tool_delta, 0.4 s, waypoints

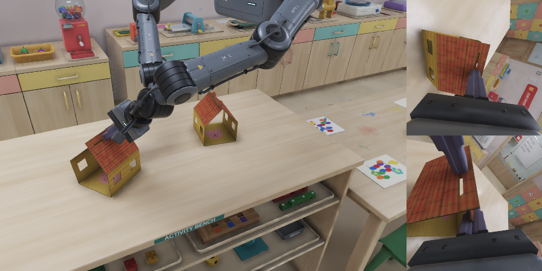R -284 535 804, -75 38 -55, -60 -74 30, 6. L -242 479 736, -68 65 34, -58 -76 29, 0. Base. Camera 1419, 2 54 84, 100 -3 0

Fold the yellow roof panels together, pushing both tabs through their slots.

R499496500501500500499 L499500502501500500501 B500500500
